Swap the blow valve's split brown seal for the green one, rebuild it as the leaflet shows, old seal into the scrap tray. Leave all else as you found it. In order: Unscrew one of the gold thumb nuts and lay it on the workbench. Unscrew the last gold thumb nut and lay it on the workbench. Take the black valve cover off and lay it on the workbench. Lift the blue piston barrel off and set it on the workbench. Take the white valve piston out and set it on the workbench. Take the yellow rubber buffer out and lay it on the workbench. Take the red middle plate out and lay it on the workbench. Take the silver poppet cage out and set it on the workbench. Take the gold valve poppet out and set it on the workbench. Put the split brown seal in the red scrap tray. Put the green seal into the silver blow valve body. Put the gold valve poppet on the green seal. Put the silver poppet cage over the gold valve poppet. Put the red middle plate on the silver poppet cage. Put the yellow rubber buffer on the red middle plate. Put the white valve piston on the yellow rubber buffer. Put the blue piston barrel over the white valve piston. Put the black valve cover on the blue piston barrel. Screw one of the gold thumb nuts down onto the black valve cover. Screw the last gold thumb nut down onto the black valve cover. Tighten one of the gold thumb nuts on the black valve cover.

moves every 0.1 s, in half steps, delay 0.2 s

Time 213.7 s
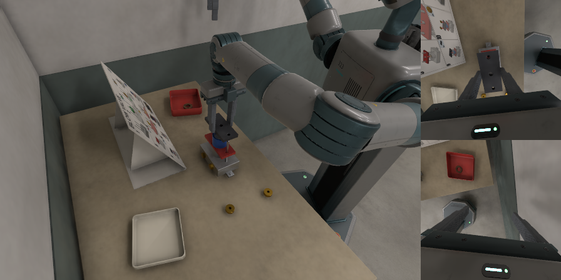C545 R505592538500600500484500599128e585535564 L514635396500600500587500549056e557566323

L503518497
L501522497
L501522497
L502522499
L504522499
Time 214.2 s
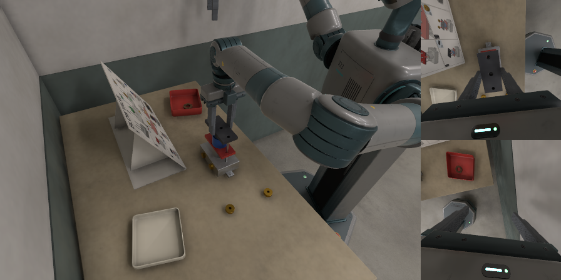C545 R505592538500600500484500599128e585535564 L514639396500600500587500549056e557569322

L504520499
L504516499
hold
hold
hold
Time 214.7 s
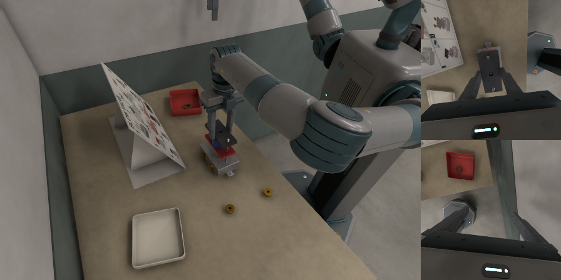C545 R504592538500600500484500599128e585535564 L514642396500600500587500549056e556571322

L502500499500500500514
L502498499500500500509
hold
hold
L504484499
L504460499
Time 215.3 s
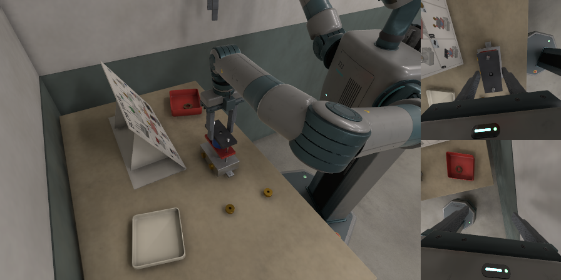C545 R505592538500600500484500599128e585535564 L514643396500600500587500549065e556571322

L504432488
L506412470e525456487
L511416438
L516440406
L521470379
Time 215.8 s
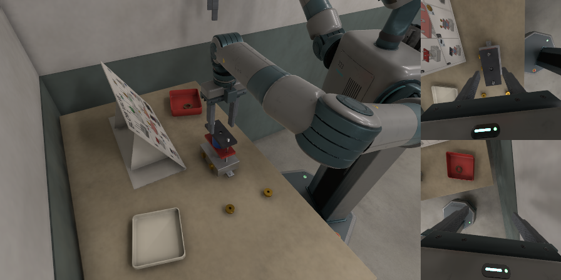C545 R504592538500600500484500599128e585535564 L514633394500600500587500549065e558567322

L523492366e565516405
L523508361e568522407
L524522363e569528410
L524540369
L522558376
